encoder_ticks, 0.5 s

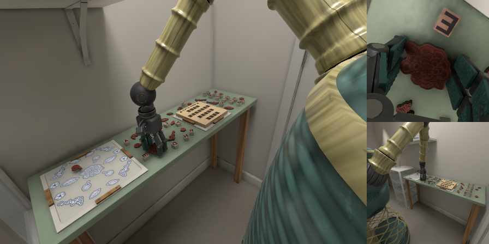R joints 138 14 25 116 -47 -38 -52, 651 -110 24, -1 0 -100, 97 23 0, 67. Torso joints 502. Base. Camera 158 164 453, 64 -58 -51, -70 -71 -8
3613,2212,2330,3368,1508,1621,1451,67,502,0,0,2048

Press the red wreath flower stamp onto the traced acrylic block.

3647,2204,2349,3351,1570,1584,1518,58,503,0,0,2048
